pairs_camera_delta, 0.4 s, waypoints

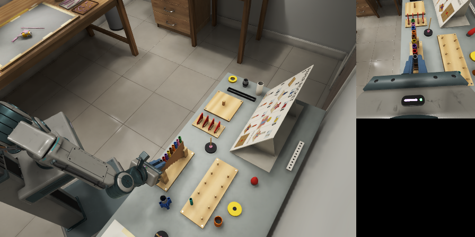R -69 175 939, 51 -15 85, 81 43 -41, 11. Base. Camera 1785, -11 -57 -81

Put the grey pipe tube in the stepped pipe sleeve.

grip=+15 | base forward=+0 left=+0 turn_left=+0.0
